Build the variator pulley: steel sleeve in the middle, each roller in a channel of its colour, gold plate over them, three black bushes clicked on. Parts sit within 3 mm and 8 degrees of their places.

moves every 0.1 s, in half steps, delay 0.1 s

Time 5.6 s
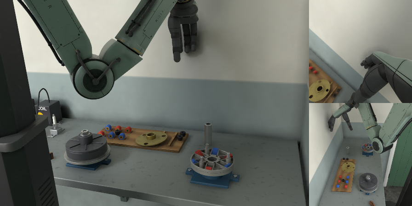C520 R515549497500600500520500598115t519487648i527625649m505626650r484626645e456551445

hold
B497500500
B488500500
B476500500
B466500500
B457500500
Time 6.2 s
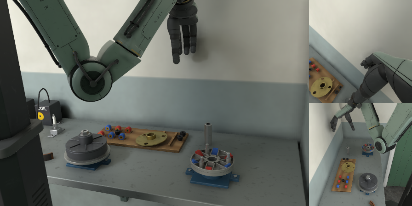C520 R514549491500600499520501598115t519487648i527625649m505626650r484626645e455551440

B450500501
B446500501
B445500500
B446500500
B450500500
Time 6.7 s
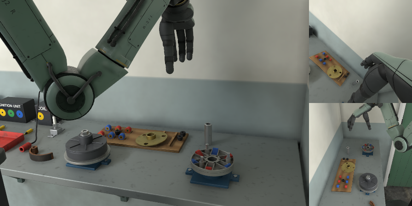C520 R507549459500600500520500598115t519487648i527625649m505626650r484626645e448551407

B456500501
B464500500
B474500500
B486500500
hold
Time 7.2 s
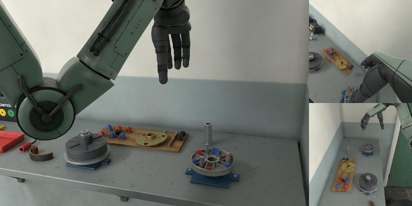C520 R504548441500600500520500598115t519487648i527625649m505626650r484626645e445551389

hold
hold
hold
hold
hold
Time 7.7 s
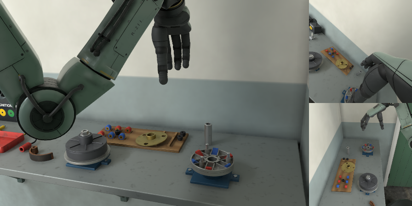C520 R504549442500600500520500598115t519487648i527625649m505626650r484626645e445551390

hold
hold
hold
hold
Rm500499500
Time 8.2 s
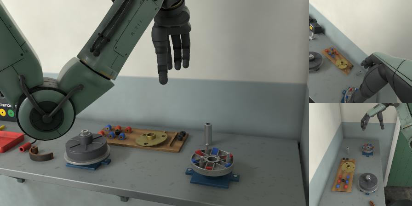C520 R504549442500600500520500598115t519487648i527625649m505626650r484626645e445551390

Ri498500500m500486501r500492501
Ri495500500m501449485r500462497
Ri493500499m502432456r502428468
Rm502446446r502435444
Rm502476459r504463440
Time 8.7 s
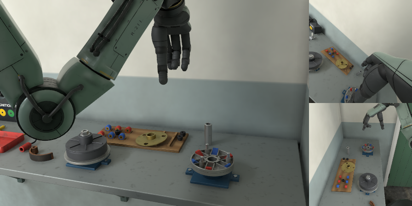C520 R504549442500600500520500598088t519487648i522625649m506564623r483568630e445551390

hold
Rm501498492
Rm500500495r500500496
hold
hold
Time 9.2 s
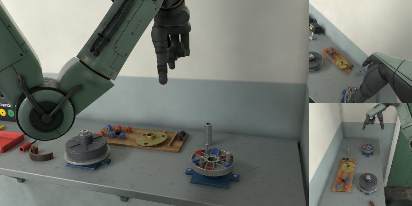C520 R504549442500600500520500598083t519487647i520625648m508552590r487549580e445551390

hold
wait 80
R506508509t500501500i499495501
R513520519t500504501i499489502
R526538535t500507501i500487501
R538554550502500499500t500509501i500487501
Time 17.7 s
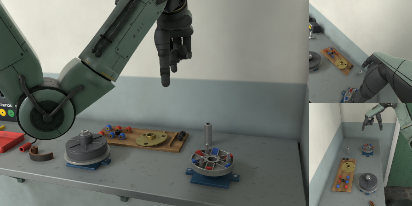C520 R506552445500600500520500598077t520489648i519617650m508553590r487549580e445551390

R548570566t500511500i500489500
R555582576t500511500i500489500
R558584578503500497500t500511500i500489500
R558584578t500511500i500489500
R554578573505502497500t500511500i500489500
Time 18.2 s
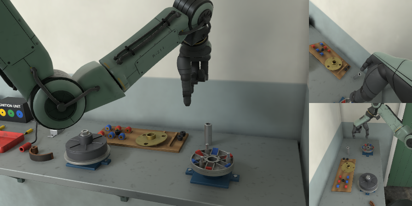C520 R520573464499600501519500598051t520506649i519599650m508553590r487549580e448548396

R551574569t500511500i500489500
R548568564t500511500i501489500
R544562559t500511500i500495500
R534550549t500510500i500495500
R523534533t500505500i499500500
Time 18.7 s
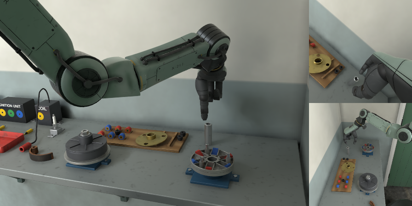C520 R534594483499600502520498598026t520524649i520585650m508552590r487549580e460540407

R513516517t501510498i502485497m500500498r500500498
R503504505503500497500t500499500i500499500m500500499r500499500
R500500500t500502500i500500501
Rt500506499i500496499r500500501
Rt502526493i504476492m500500497r500501497
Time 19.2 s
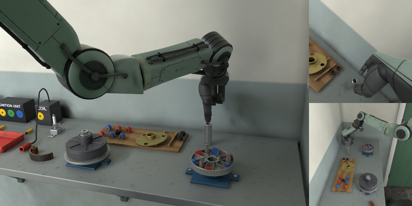C520 R536596485500600503520497598020t520528648i520581650m508552589r487548580e461539408

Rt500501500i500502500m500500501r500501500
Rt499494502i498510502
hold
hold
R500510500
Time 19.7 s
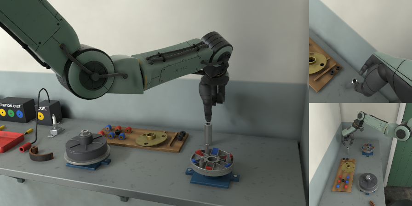C520 R536596485501600503520496598016t519531649i520581650m508553590r487549580e461539408

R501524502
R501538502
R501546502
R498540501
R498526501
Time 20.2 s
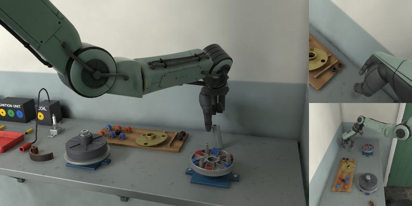C520 R536605486500600503520497598018t519530649i520582650m508553590r487549580e462538408

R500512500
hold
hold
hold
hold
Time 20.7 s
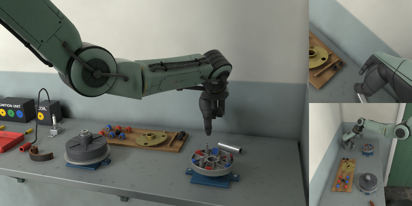C520 R536607486501600503520496598018t519530649i520582650m508553590r487549580e462538409

hold
hold
R500490500
R500478500
R498462499
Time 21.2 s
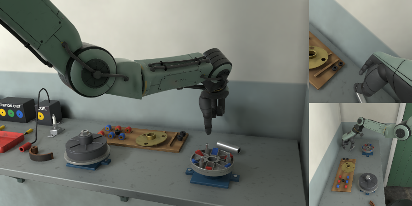C520 R536605486501600503520496598018t519530649i520582650m508553590r487549580e462538408

R498454499
R499460498
R500472500
R500488500
hold
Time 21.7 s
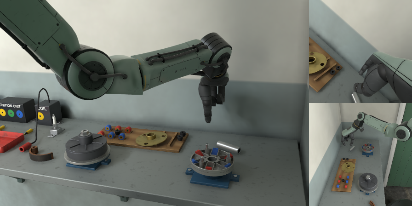C520 R536596486501600504520496598018t519530649i520582650m508553590r487549580e461539408

R500500500
hold
hold
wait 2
R507504494500504500500
R515510486500510500500
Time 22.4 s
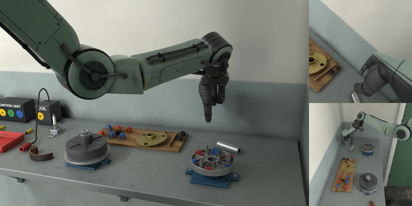C520 R536596485501600503521497598018t519530649i520582650m508553590r487549580e461539408

R525516477500520500500
R536522470500532500500
R544528462500544500500
R546530457499552498500
R545530459499548498500
